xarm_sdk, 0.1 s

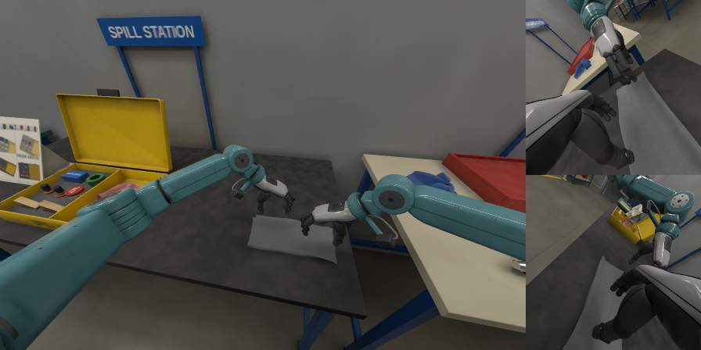R 483 -97 90, -1 0 -100, 28 96 0, 68, tips 15 5 124, 21 88 125, 4 88 125. L 560 45 90, 1 0 -100, -26 97 0, 68, tips 15 -5 124, 21 -88 126, 4 -88 125. Base. Camera 164 15 530, 79 14 -60, 17 -99 0
right.set_servo_cartesian([482.5, -97.0, 90.0, 180.0, -0.6, 163.6])
right.set_gripper_position(600)
right.move_thumb(15.0, 5.5, 124.4)
right.move_index(21.4, 88.0, 125.4)
right.move_middle(3.9, 88.4, 125.1)
left.set_servo_cartesian([560.1, 45.5, 90.4, -179.7, 0.2, -165.0])
left.set_gripper_position(601)
left.move_thumb(14.9, -5.3, 124.2)
left.move_index(21.2, -88.1, 125.5)
left.move_middle(4.2, -88.2, 125.4)
base.move(0.0, 0.0, 0.0)

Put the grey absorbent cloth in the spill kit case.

right.set_servo_cartesian([483.2, -82.7, 90.2, 180.0, -0.6, 172.1])
right.set_gripper_position(601)
right.move_thumb(15.0, 5.2, 124.4)
right.move_index(21.4, 88.3, 125.4)
right.move_middle(3.9, 88.9, 125.1)
left.set_servo_cartesian([565.4, 31.1, 90.4, -179.8, 0.2, -173.0])
left.move_thumb(15.0, -5.0, 124.1)
left.move_index(21.1, -88.3, 125.5)
left.move_middle(4.2, -88.4, 125.4)
base.move(0.0, 0.1, 0.0)
